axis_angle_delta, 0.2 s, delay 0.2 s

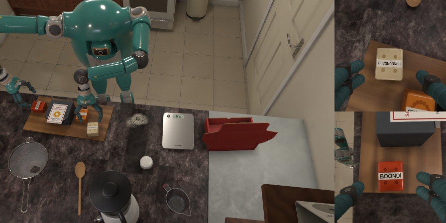R 396 -396 115, 11 37 -92, 97 -25 1, 76, tips 0 -47 146, 12 46 147, -12 46 147. L 566 -96 103, 45 -2 -89, -8 -100 -2, 75, tips 0 47 145, 12 -46 147, -12 -45 147. Base. Camera 1319 113 1317, -51 13 -85, 18 98 4

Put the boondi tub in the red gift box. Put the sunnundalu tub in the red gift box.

right position: 0.1 0.6 -2.6; rotation: -0.92 -0.14 -0.36 0.2; gripper: 6.7; thumb: 0.0 0.4 0.0; index: 0.0 -0.5 0.0; middle: 0.0 -0.5 0.0
left position: 0.8 0.1 -2.1; rotation: -0.67 -0.63 -0.40 0.2; gripper: 6.7; thumb: 0.0 -0.4 0.0; index: 0.0 0.4 0.0; middle: 0.0 0.4 0.0
base: 0.0 0.0 0.0
